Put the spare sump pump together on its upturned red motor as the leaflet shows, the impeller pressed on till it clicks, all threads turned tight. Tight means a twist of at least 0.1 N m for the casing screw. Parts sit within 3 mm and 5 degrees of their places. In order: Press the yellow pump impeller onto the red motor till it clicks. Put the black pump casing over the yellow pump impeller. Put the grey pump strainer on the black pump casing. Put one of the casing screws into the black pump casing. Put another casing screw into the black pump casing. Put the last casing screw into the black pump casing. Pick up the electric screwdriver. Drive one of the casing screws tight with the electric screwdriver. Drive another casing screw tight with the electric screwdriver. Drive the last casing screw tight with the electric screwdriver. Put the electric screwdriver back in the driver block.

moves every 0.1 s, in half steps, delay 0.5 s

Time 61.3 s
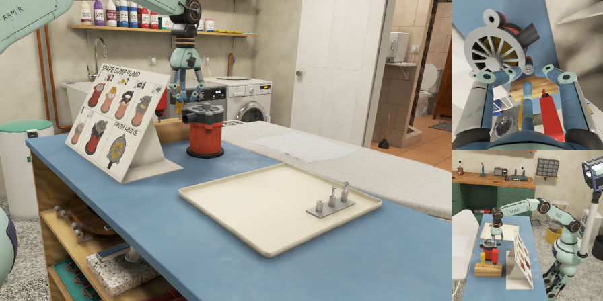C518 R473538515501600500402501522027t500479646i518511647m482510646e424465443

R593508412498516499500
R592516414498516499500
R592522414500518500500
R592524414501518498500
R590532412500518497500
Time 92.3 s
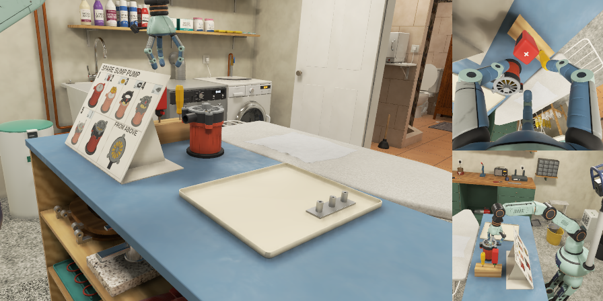C518 R447519545506600504572493569071t500457647i537522647m463522647e398461468

hold
hold
R500516500
R502532501
R502546501500498500500
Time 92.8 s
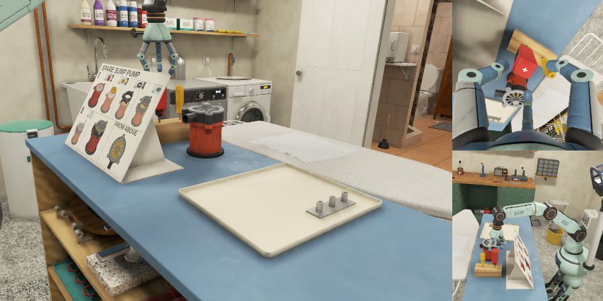C518 R445523545503600506578494562071t500457647i537522647m463522647e398461468

R500554500
R500562500
R500566500
R500562500
R500552500
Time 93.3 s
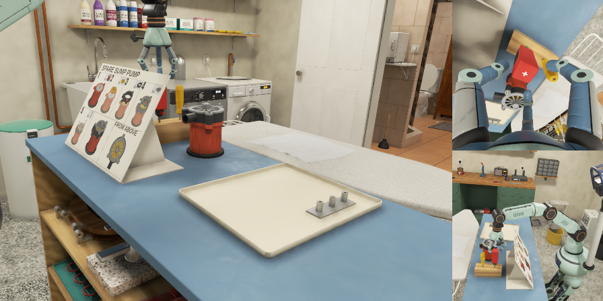C518 R446529545503600506578494563071t500457647i537522647m463522647e398461468

R500542500
R502530501
R502522501
R500516500
hold
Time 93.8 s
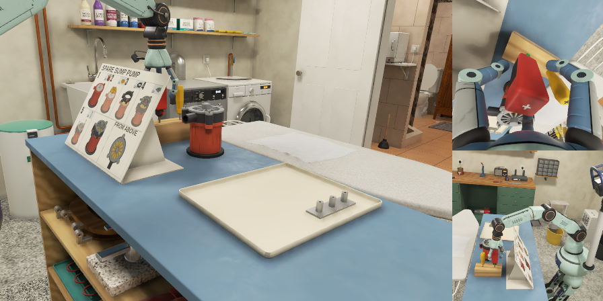C518 R445547545503600505578494563071t500457647i537522647m463522647e399464469

R500502500
hold
hold
Rt500512500i490494500m510494500
hold
